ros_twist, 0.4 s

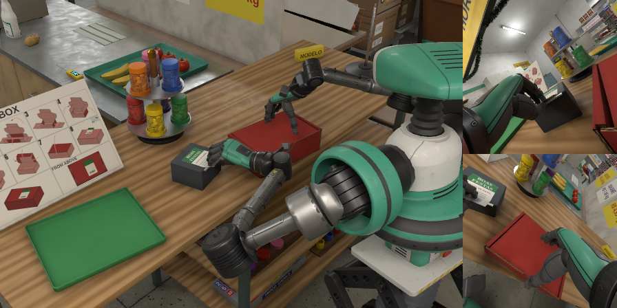R 509 10 1028, -7 -1 -100, 98 17 -7, 96, tips 15 -10 123, 21 103 125, 4 104 126, -13 104 122, -28 101 104. L 526 237 977, 64 35 -68, -60 -32 -73, 1, tips 15 -40 123, 21 -55 125, 4 -56 125, -13 -54 121, -28 -54 110. Base. Camera -465 850 1820, 68 -46 -58, -56 -83 -1

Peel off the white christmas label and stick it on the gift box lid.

right_twist: {linear: {x: 0.000, y: 0.000, z: 0.000}, angular: {x: 0.00, y: 0.00, z: 0.00}}
right_gripper: {position: 0.096}
right_thumb: {thumb_x: 0.000, thumb_y: 0.000, thumb_z: 0.000}
right_index: {index_x: 0.000, index_y: 0.000, index_z: 0.000}
right_middle: {middle_x: 0.000, middle_y: 0.000, middle_z: 0.000}
right_ring: {ring_x: 0.000, ring_y: 0.000, ring_z: 0.000}
right_little: {little_x: 0.000, little_y: 0.000, little_z: 0.000}
left_twist: {linear: {x: 0.011, y: 0.004, z: 0.109}, angular: {x: 0.12, y: -0.20, z: 0.00}}
left_gripper: {position: 0.000}
left_thumb: {thumb_x: 0.002, thumb_y: -0.012, thumb_z: -0.004}
left_index: {index_x: -0.001, index_y: 0.005, index_z: -0.003}
left_middle: {middle_x: 0.000, middle_y: 0.004, middle_z: -0.002}
left_ring: {ring_x: 0.000, ring_y: 0.000, ring_z: 0.000}
left_little: {little_x: 0.000, little_y: 0.000, little_z: 0.000}
cmd_vel: {linear: {x: 0.000, y: 0.000}, angular: {z: 0.000}}
